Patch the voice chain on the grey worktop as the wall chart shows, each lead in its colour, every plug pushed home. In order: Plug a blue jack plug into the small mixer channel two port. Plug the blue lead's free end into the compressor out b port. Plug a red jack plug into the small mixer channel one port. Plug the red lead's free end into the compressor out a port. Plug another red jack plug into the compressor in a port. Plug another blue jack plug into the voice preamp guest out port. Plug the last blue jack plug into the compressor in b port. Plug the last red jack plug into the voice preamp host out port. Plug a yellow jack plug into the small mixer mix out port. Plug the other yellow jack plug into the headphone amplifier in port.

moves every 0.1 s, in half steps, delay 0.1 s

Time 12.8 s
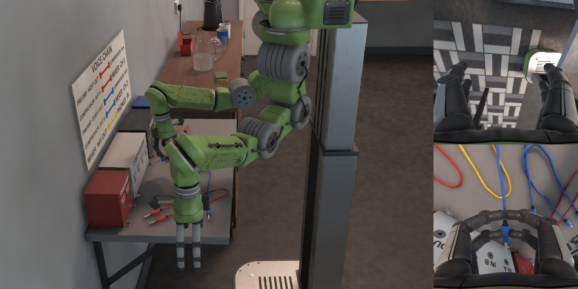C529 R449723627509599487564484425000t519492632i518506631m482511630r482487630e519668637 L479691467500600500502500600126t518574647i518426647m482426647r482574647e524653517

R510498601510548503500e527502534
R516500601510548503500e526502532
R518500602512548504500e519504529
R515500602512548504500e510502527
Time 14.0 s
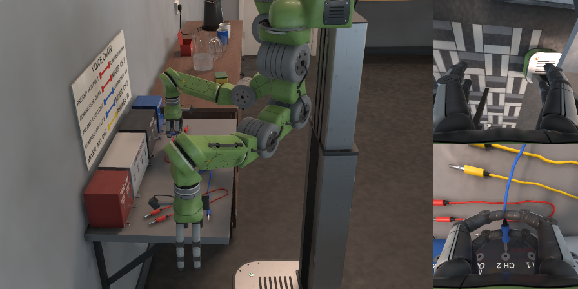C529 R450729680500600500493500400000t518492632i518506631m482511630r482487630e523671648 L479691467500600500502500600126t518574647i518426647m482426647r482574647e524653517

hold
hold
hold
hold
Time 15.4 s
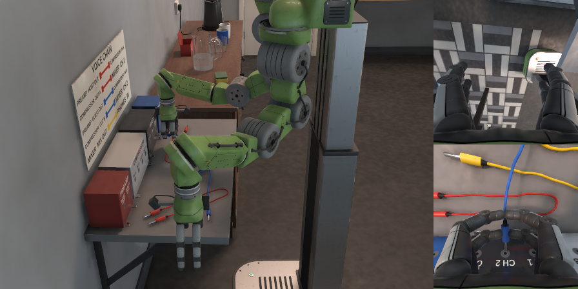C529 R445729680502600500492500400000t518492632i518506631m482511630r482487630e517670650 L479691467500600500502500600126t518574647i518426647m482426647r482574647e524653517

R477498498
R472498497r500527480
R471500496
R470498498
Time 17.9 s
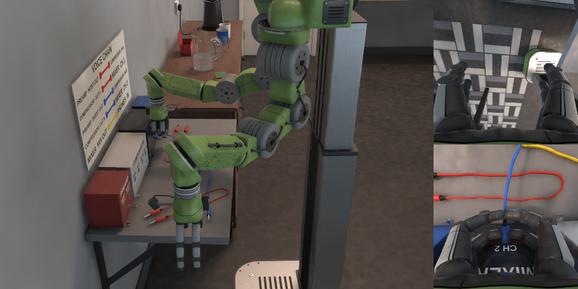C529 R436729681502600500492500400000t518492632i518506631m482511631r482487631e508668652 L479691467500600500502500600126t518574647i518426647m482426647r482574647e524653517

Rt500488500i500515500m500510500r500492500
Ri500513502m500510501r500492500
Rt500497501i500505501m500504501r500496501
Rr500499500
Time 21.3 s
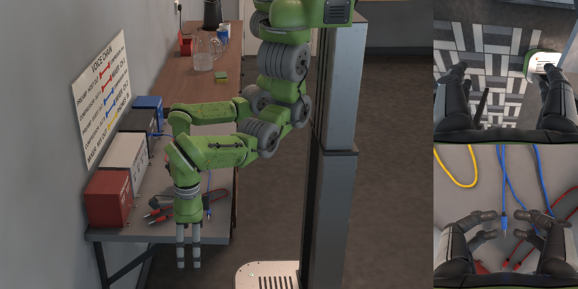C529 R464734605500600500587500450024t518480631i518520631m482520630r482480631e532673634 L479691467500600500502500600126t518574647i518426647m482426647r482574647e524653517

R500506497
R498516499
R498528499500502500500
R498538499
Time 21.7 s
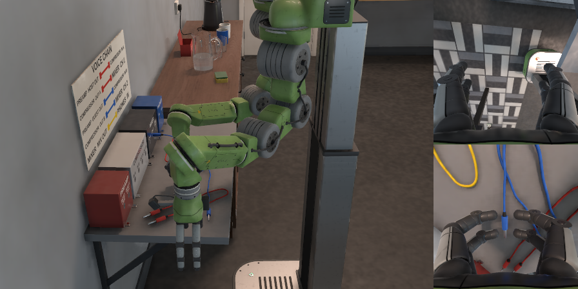C529 R464735605500600500587500450024t518480631i518520631m482520630r482480631e532674634 L479691467500600500502500600126t518574647i518426647m482426647r482574647e524653517

R498540499
R500534497
R500528497
R500516497
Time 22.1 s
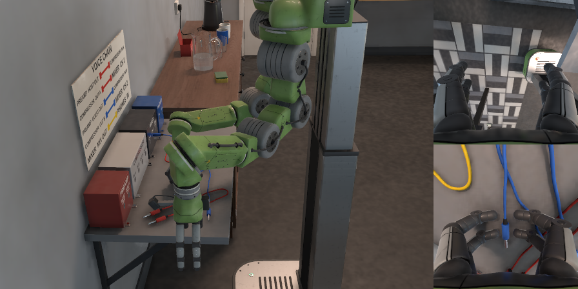C529 R464742605500600500586500449024t518480631i518520631m482520630r482480631e532676634 L479691467500600500502500600126t518574647i518426647m482426647r482574647e524653517

hold
hold
Rt500504500i500495500m500495500r500505500
hold
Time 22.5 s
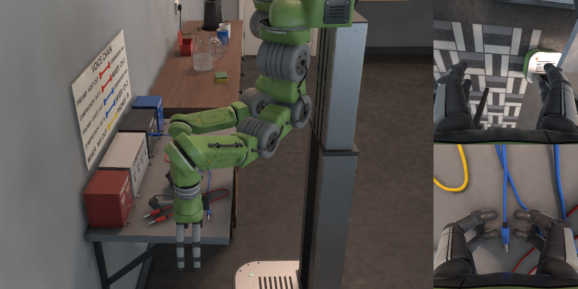C529 R464744605500600500586500449024t518480631i518520631m482520630r482480631e532676634 L479691467500600500502500600126t518574647i518426647m482426647r482574647e524653517

Rt500504500i500495500m500495500r500505500
Rt500503500i500495500m500495500r500505500
Rt500503500i500495500m500495500r500505500
Rt500503500i500495500m500495500r500505500
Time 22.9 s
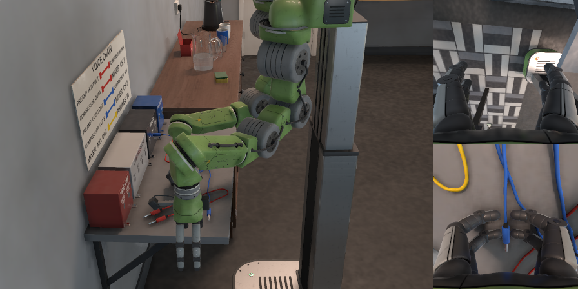C529 R464744605500600500586500449013t519485631i518514631m482514631r482486631e532676634 L479691467500600500502500600126t518574647i518426647m482426647r482574647e524653517

R500504497t500504500i500495500m500501500r500500499
Rt500504500i500495500m500501499
Rt500504500i500495500
Rt500504500i500495500
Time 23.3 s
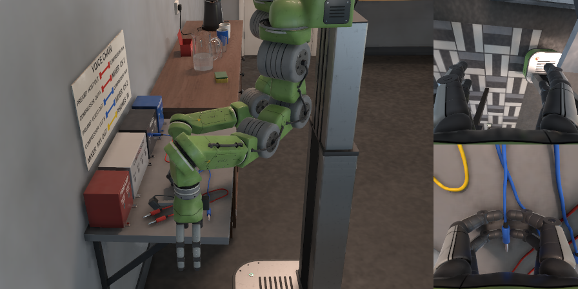C529 R464744605500600499586500449003t519490631i518508631m482514631r482486631e532676634 L479691467500600500502500600126t518574647i518426647m482426647r482574647e524653517

Rt500504500i500494500
Rt500505499i500497499
Rt500504496i500493495m500494497r500506497
Rt500511492i500483488m500483491r500516491
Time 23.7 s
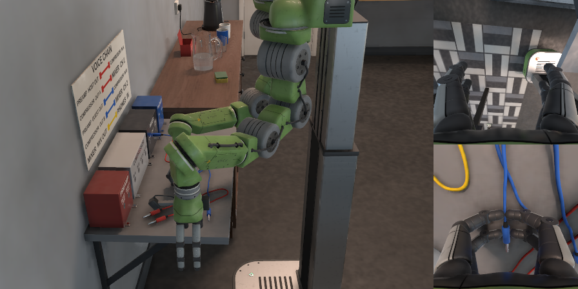C529 R464744605500600500586500449000t519491632i518507632m482515631r482486630e532676634 L479691467500600500502500600126t518574647i518426647m482426647r482574647e524653517

Rt500516486i500474479m500475483r500524483
Rt500518486i500473478m500475482r500525482
hold
Rr500525483
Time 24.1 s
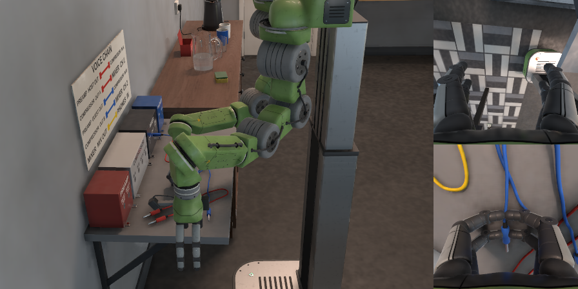C529 R464744605500600500586500449000t519493630i518505630m482511629r482488629e532676634 L479691467500600500502500600126t518574647i518426647m482426647r482574647e524653517

hold
Rm500476483
hold
R500490497
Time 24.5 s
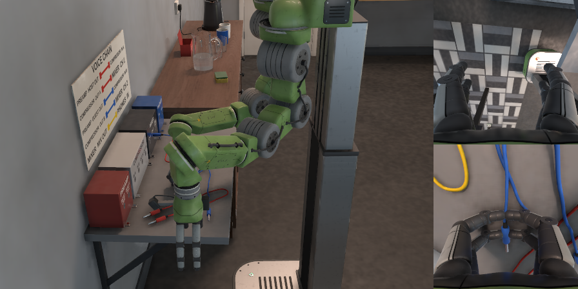C529 R464744605500600500586500449000t519493630i518505630m482511629r482488629e532676634 L479691467500600500502500600126t518574647i518426647m482426647r482574647e524653517

R500468497
R496440499500514500500
R486418505500536500500
R465420521501554498500
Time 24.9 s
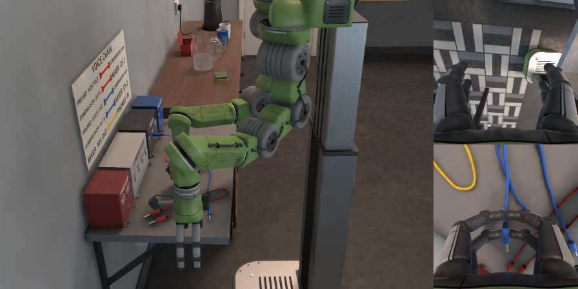C529 R463734606499600499582500443000t519493630i518505630m482511629r482488629e532675635 L479691467500600500502500600126t518574647i518426647m482426647r482574647e524653517

R436442540501568498500
R431466564501576498500
R448484586501576498500
R476494601501576498500
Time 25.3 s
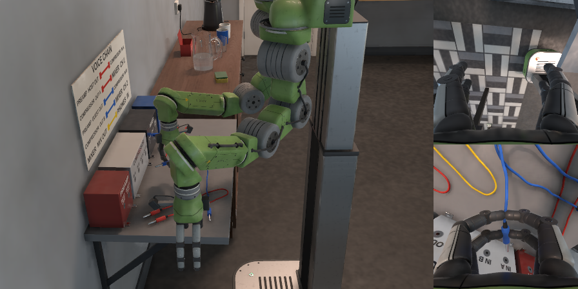C529 R451723617500600499545500411000t519493630i518505630m482511629r482488629e525671634 L479691467500600500502500600126t518574647i518426647m482426647r482574647e524653517

R501498604502574501500
R507510589502560501500e521506532
R496528564503538500500e502508524
R481540536503518500500e487508518
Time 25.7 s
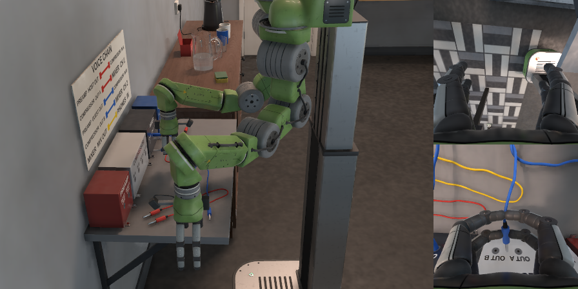C529 R450724638499600499498499400000t519493630i518505630m482511629r482488629e526672639 L479691467500600500502500600126t518574647i518426647m482426647r482574647e524653517

R476538512
R482524501500502500500
hold
hold
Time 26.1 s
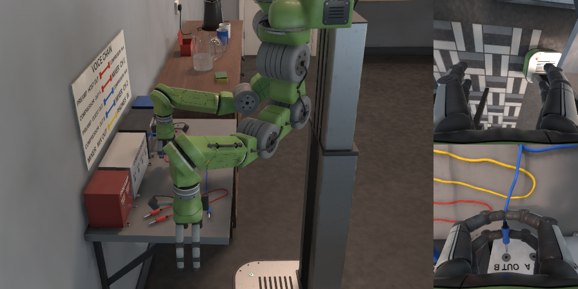C529 R446730641500600500493500400000t519493630i518505630m482511629r482488629e523673639 L478691467500600500502500600126t518574647i518426647m482426647r482574647e524653517

R502500497
hold
hold
R485504497502502501500
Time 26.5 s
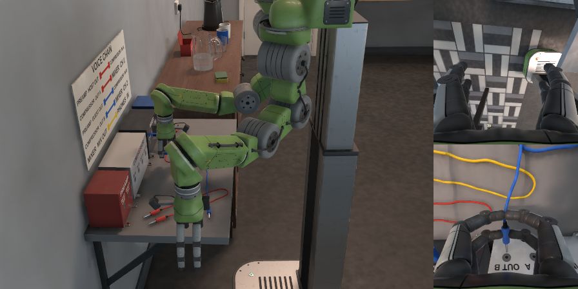C529 R446730641500600499493499400000t519493630i518505630m482511629r482488629e523673639 L479691467500600500502500600126t518574647i518426647m482426647r482574647e524653517

R475504497502506504500
R474502498
R476500500
R476500500
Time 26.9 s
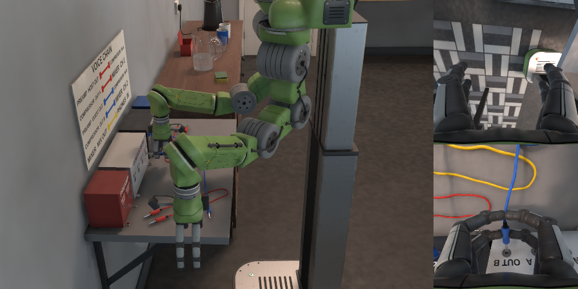C529 R441730641498600500490500401000t519493630i518505630m482511629r482488629e520673639 L479691467500600500502500600126t518574647i518426647m482426647r482574647e524653517

R474502498
R471500499
R468500499
R467500498
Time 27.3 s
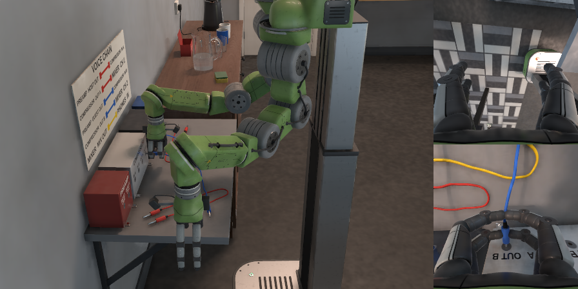C529 R436731642498600500490500401000t519493630i518505630m482511629r482488629e514672639 L479691467500600500502500600126t518574647i518426647m482426647r482574647e524653517

R466498500
R466500500
R478502499
R493500500
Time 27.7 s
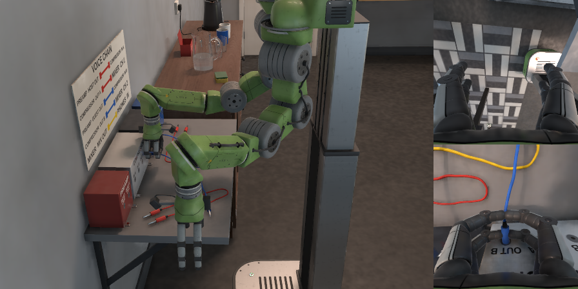C529 R433731642498600500490500401000t519493630i518505630m482510629r482488629e510671639 L479691467500600500502500600126t518574647i518426647m482426647r482574647e524653517

R500500497
R500500497
hold
hold
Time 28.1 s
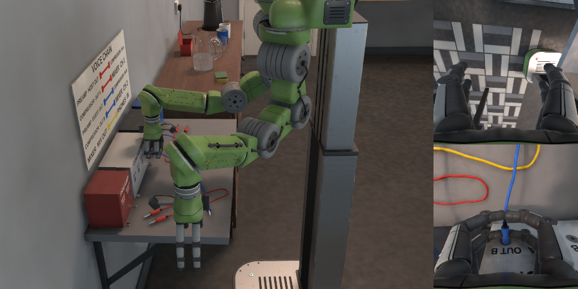C529 R433730642498600500490500401000t519493630i518505630m482511629r482488629e511672639 L479691467500600500502500600126t518574647i518426647m482426647r482574647e524653517

hold
hold
hold
hold
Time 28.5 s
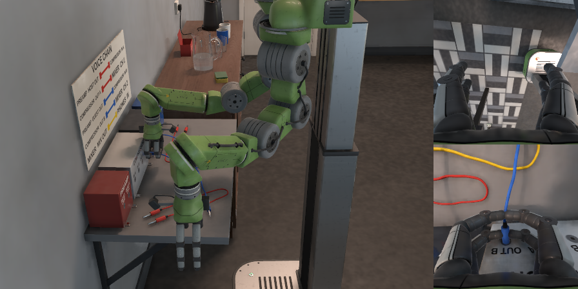C529 R433730642498600500490500401000t519493630i518505630m482511629r482488629e511672639 L479691467500600500502500600126t518574647i518426647m482426647r482574647e524653517

hold
hold
R502500497
hold
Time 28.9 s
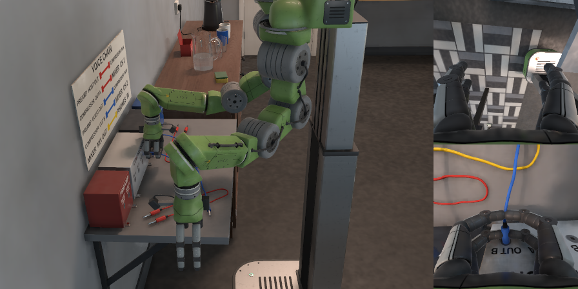C529 R433730642498600500490500401000t519493630i518505630m482511629r482488629e511672639 L479691467500600500502500600126t518574647i518426647m482426647r482574647e524653517

hold
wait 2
Rt500513490i500479483m500480486r500521486
Rt500501496i500495494m500493495r500509495
Rt500490500i500511499m500506500r500496500
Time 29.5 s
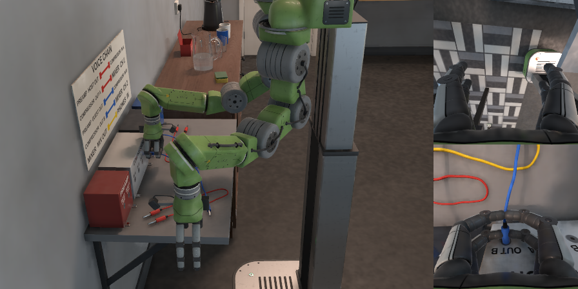C529 R433730642498600500490500401000t519493630i518505630m482511629r482488629e512672639 L479691467500600500502500600126t518574647i518426647m482426647r482574647e524653517

Rt500487501i500515500m500509501r500492501
Rt500488502i500516502m500510502r500492502
Rt500495501i500508502m500506502
Ri500502501m500502501r500498501
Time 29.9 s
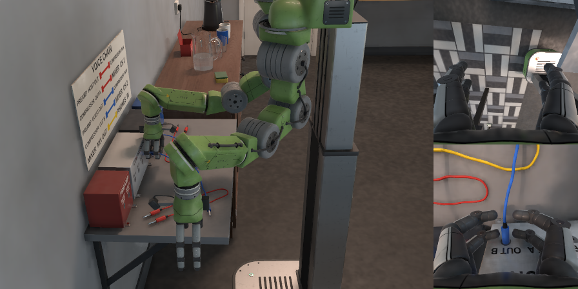C529 R433730642498600500490500401025t519479631i518520630m482520630r482480631e512672639 L479691467500600500502500600126t518574647i518426647m482426647r482574647e524653517

Rt500501500
R507490497
R518474496r500501500
R540464499
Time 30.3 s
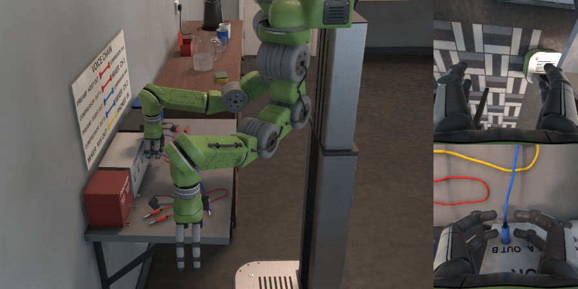C529 R434729642498600500490500400025t519480631i518520631m482521631r482479631e512672639 L479691467500600500502500600126t518574647i518426647m482426647r482574647e524653517

R562462510501504498500
R561472539502520497500
R540488571505542496500
R519502593506560495500
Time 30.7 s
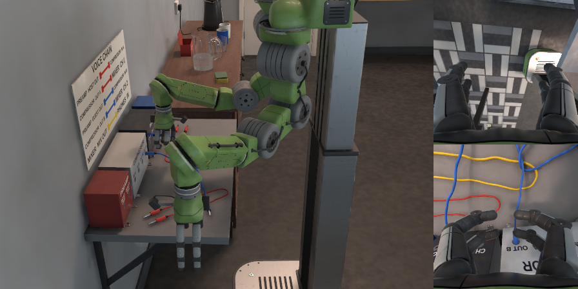C529 R445721648498600501480501402024t519480631i518520631m482521631r482480631e522671640 L479691467500600500502500600126t518574647i518426647m482426647r482574647e524653517

R507508599506568495500
R504508600507570493500
R506508601507572493500
R506506601507572493500
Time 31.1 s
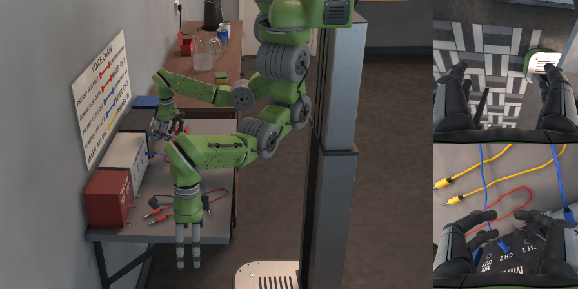C529 R447723670504600505436506423024t519480631i518520631m482521631r482480631e520672645 L479691467500600500502500600126t518574647i518426647m482426647r482574647e524653517

R509506600507572493500
R507506599506572492500
R506506601506572492500
R507508596503566492500
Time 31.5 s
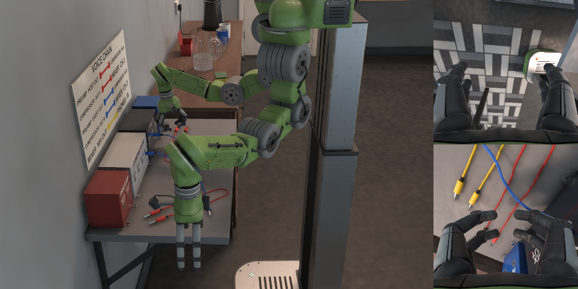C529 R448724692512599504406513468024t519480631i518520631m482521631r482480631e513671652 L479691467500600500502500600126t518574647i518426647m482426647r482574647e524653517

R506512591502562494500
R503520574501544496500
R501530553502522497500
R500534530503508500500
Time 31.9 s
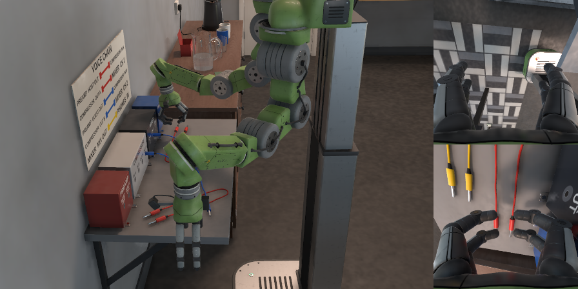C529 R449728710518598498402518505024t519480631i518520631m482521631r482480631e505668664 L479691467500600500502500600126t518574647i518426647m482426647r482574647e524653517

R501528513
R502516501
hold
hold
